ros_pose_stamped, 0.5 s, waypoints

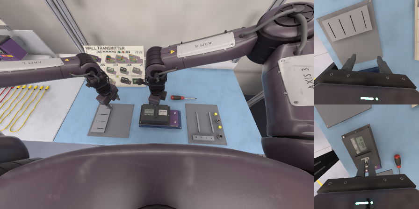R 415 2 184, 0 -1 -100, 95 -31 0, 8. L 447 265 134, 0 0 -100, 91 -41 0, 64. Base. Head 0 60. Camera 123 2 691, 49 0 -87, 0 -100 0
right_pose: {position: {x: 0.4148, y: 0.0020, z: 0.1840}, orientation: {x: 0.810, y: 0.587, z: -0.004, w: 0.001}}
right_gripper: {position: 0.0078}
left_pose: {position: {x: 0.4468, y: 0.2652, z: 0.1343}, orientation: {x: 0.839, y: 0.543, z: -0.001, w: 0.002}}
left_gripper: {position: 0.0641}
base: {forward: 0.0000, left: 0.0000, turn_left: 0.000}
head: {pan: 0.001, tilt: 1.051}

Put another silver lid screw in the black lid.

right_pose: {position: {x: 0.4651, y: 0.1040, z: 0.1885}, orientation: {x: 0.810, y: 0.587, z: -0.001, w: 0.000}}
right_gripper: {position: 0.0000}
left_pose: {position: {x: 0.4470, y: 0.2651, z: 0.1344}, orientation: {x: 0.839, y: 0.543, z: -0.001, w: 0.002}}
